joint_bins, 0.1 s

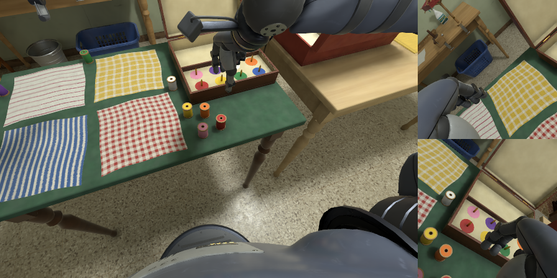R joints 108 46 -91 129 -109 85 -100, 464 -124 1000, 0 0 -100, 100 6 0, 52, tips 15 13 124, 24 80 125, 6 80 125, -10 41 66, -22 39 60. L joints 125 43 -94 97 88 -85 55, 558 177 1151, 0 0 -100, -100 0 0, 96, tips 15 12 123, 21 -106 124, 4 -106 125, -13 -107 122, -28 -104 102. Torso joints 607. Base. Head -12 58. Camera 118 -14 1303, 52 -11 -85, -21 -98 0

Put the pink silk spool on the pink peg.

124 119 123 130 120 128 139 139 128 128 128 128 128 128 128 128 128 128 128 128 128 128 128 128 128 128 127 128 128 128 255 128 128 128 128 128 128 128 128 128 128 128 128 128 128 128 127 128 128 128 128 128
